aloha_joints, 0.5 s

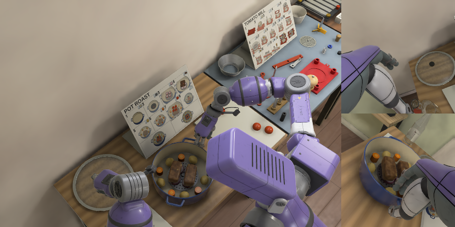R joints 131 67 -110 107 122 -54 -58, 460 -208 857, 0 1 -100, 11 99 1, 32, tips 14 23 124, 24 70 126, 6 71 126, -10 40 66. L joints 126 53 -40 103 74 -115 38, 499 275 1167, 0 0 -100, -100 0 0, 96, tips 15 12 123, 23 -106 124, 6 -106 125, -10 -40 67. Torso joints 336. Base. Camera 86 533 2196, 35 -47 -81, -81 -59 -1
[2.197, 0.920, -0.689, 1.800, 1.295, -2.012, 0.663, 1.00, 0.015, 0.012, 0.123, 0.023, -0.106, 0.124, 0.006, -0.106, 0.125, -0.010, -0.040, 0.067, 2.291, 1.176, -1.913, 1.868, 2.126, -0.942, -1.018, 0.34, 0.014, 0.023, 0.124, 0.024, 0.070, 0.126, 0.006, 0.071, 0.126, -0.010, 0.040, 0.066, 0.336, 0.000, 0.000, 0.000]

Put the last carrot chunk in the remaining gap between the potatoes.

[2.193, 0.922, -0.690, 1.802, 1.295, -2.010, 0.663, 1.00, 0.015, 0.012, 0.123, 0.023, -0.106, 0.124, 0.005, -0.106, 0.125, -0.010, -0.040, 0.066, 2.208, 1.121, -1.847, 1.377, 2.300, -1.235, -1.473, 0.34, 0.015, 0.023, 0.124, 0.024, 0.070, 0.126, 0.006, 0.071, 0.125, -0.010, 0.040, 0.066, 0.338, 0.000, 0.000, 0.000]
